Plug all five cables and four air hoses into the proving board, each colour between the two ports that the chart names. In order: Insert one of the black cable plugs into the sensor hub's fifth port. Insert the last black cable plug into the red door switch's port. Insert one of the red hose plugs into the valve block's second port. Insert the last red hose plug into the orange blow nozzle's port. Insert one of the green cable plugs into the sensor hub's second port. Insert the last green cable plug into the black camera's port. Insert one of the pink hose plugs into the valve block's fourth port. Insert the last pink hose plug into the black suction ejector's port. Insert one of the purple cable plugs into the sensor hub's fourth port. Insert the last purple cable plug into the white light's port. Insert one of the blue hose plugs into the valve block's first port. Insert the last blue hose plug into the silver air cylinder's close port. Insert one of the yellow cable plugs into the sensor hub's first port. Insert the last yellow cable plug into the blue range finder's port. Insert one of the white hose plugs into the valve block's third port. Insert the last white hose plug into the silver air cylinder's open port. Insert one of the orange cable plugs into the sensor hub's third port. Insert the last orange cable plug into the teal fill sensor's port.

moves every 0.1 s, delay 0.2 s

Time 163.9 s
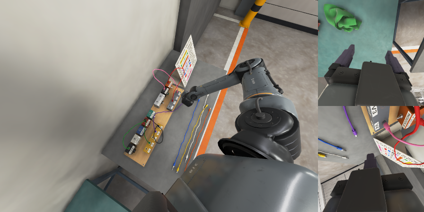C568 R563704362522571567422472555000e603592327 L389687124500600500570500571094e470647161 E455568

hold
R500508497500501498528
R500517495500501495500
R499521493500502491500
R500521494500504488500
R501521494500504486500
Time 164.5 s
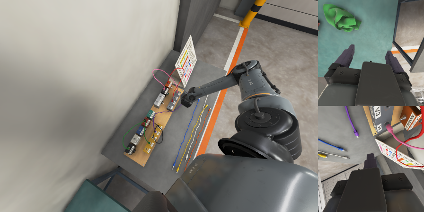C568 R563709360527569567421477556000e598600325 L389687124500600500570500571094e470647161 E455568

R503521494500504486500
R504523496500504487500
R505523499500503488500
R505517501500502493500
R504510504500501497500
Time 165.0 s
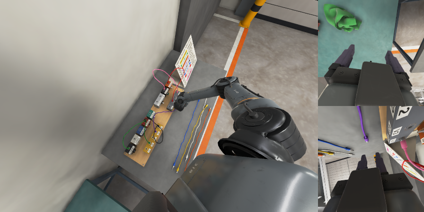C568 R564721358548560564422496562028e585618317 L389687124500600500570500571094e470647161 E455568

R503505504
hold
hold
hold
R506508508
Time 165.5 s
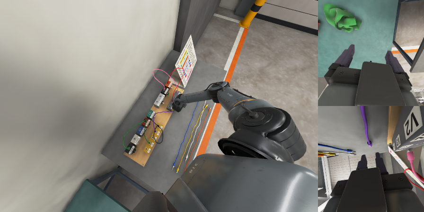C568 R566726359552557563423500563028e582620317 L389687124500600500570500571094e470647161 E455568

R512517514
R512521515
R510522512500499500500
R505518507
R502512503
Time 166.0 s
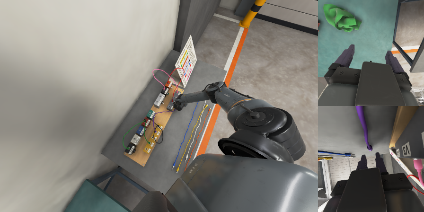C568 R570732364552557563423500563028e578622316 L389687124500600500570500571094e470647161 E455568

hold
R500502500500500501500
hold
R500502500500500500472
hold
